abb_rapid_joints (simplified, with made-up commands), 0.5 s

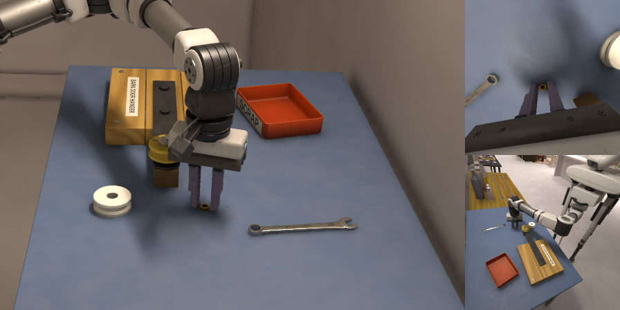R joints -17 103 90 106 78 86 -140, 633 -288 18, 0 0 -100, -79 62 0, 21. Torso joints 544. Base. Camera 190 -1199 679, 41 77 -50, 90 -44 7
MoveAbsJ [-17.3,103.1,89.9,105.8,77.6,86.4,-139.9], v10, fine, tool0;
g_MoveTo 20.8;
Set_torso [543.7];
Set_base [0.0,0.0,0.0];

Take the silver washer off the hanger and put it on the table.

MoveAbsJ [-21.5,108.6,80.3,105.5,69.7,93.8,-138.3], v200, fine, tool0;
g_MoveTo 41.8;
Set_base [-0.1,0.0,0.0];
